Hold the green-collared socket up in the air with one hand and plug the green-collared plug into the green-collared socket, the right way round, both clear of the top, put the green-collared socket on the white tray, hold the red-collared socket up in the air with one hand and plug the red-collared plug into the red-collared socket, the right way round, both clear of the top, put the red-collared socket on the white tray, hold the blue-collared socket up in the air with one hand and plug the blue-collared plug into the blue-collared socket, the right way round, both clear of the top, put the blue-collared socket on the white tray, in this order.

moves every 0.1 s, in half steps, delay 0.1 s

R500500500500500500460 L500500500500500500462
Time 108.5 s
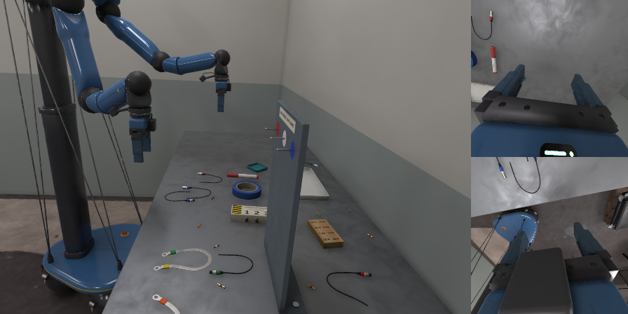C520 R428586483500600500505500400094e369551532 L485569609500600500494500600094e410518635

R510494501499498498460 L507498503496494498500
R525484503498496494460 L517494508492482495500
R548468507498490489460 L532488520484466494500
R571450511496486486467 L550480530476450492500
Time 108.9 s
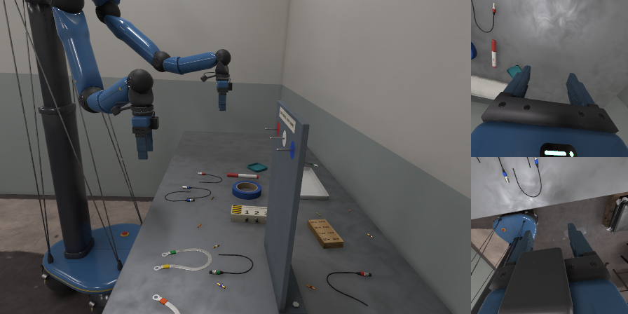C520 R434583484504600499509499400057e372550531 L488567610503600494480507598058e411518637

R585440517495484482500 L560476537472442490500
R590436521494482480500 L562472544469438489500
R586434526495482482500 L560468545466438491500
R582432531497482481500 L556464547465440494500
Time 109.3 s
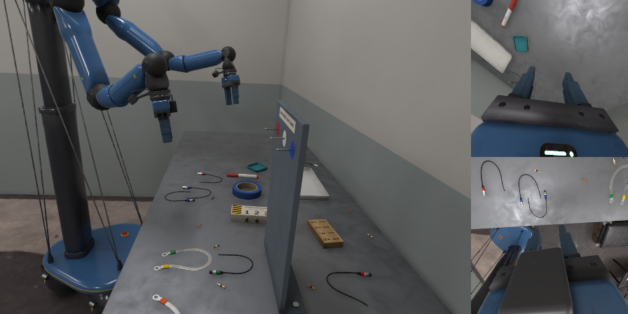C520 R453569488518598497522493403038e381545529 L502561619517595475440530574056e414517647

R579432534497482481500 L554460551465442494500
R576432537497482481500 L554458553463442495500
R569436536498484482500 L546460553467448497500
R556444535499486484500 L538464547472458497500
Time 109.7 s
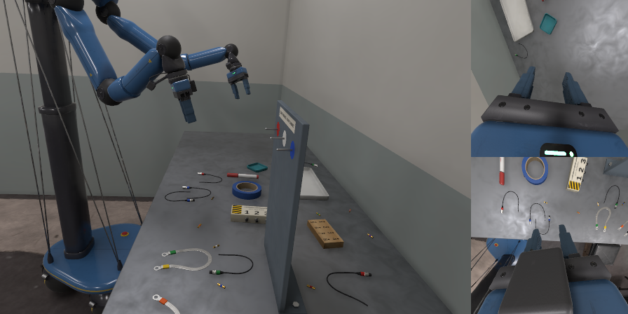C520 R470554496532595498533486407038e391541529 L514553631534586462417546532056e415516656

R539458527500490488500 L527472535477470498500
R524472515499494491500 L517482522486480500500
R513486509500496496500 L508490509494490499500
L501496502497496499500
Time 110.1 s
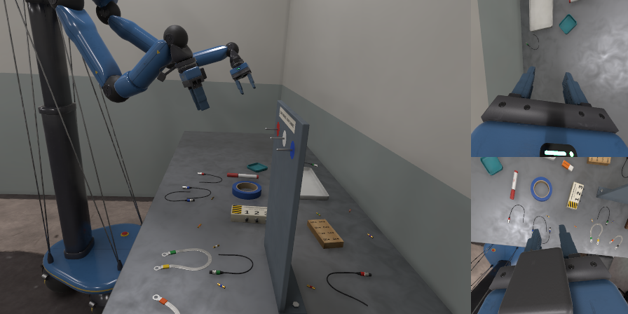C520 R476548501538592499537483409038e394539529 L518549636541581458414550512056e416516660

hold
hold
hold
B501500499
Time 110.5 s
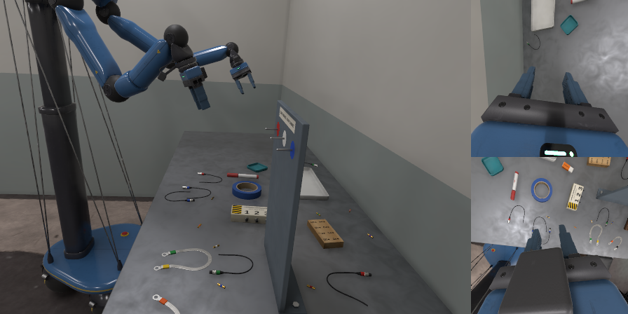C520 R477547501538592499538483409038e394538529 L518548636541581458414550511056e415516660

B503498497
B506496494
B510494491
B513493488
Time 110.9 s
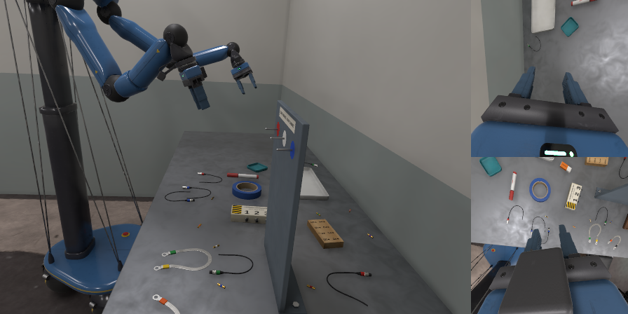C520 R477547497539592498536483408038e396538526 L521548632541581457414550513056e419516657

B516491485
B518490482
B521488480
B523487478
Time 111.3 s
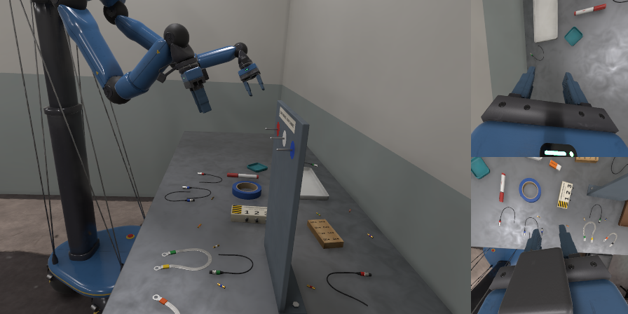C520 R480547484538592496531483406038e399538518 L531548617538581455415550517056e430516648

B525486475
B526485473
B528484473
B529483472
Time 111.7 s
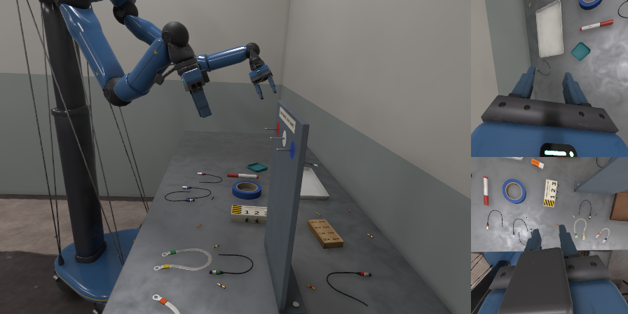C520 R481547466538592493523483404038e404538506 L543548594535581452417550524056e445516633

B530482470
B531482470
B531482470
B530482470
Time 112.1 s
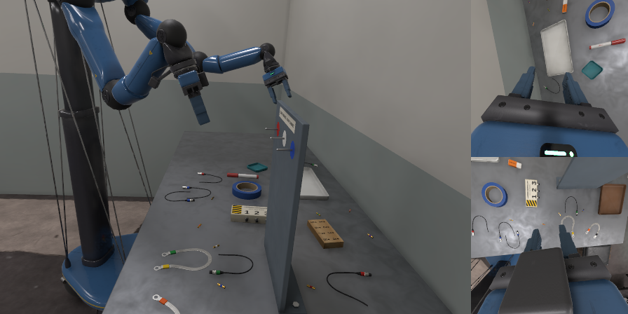C520 R482547444537592490514483402038e409538492 L555548566530581449419550532056e461516614

B530483471
B529483472
B528484472
B527485474
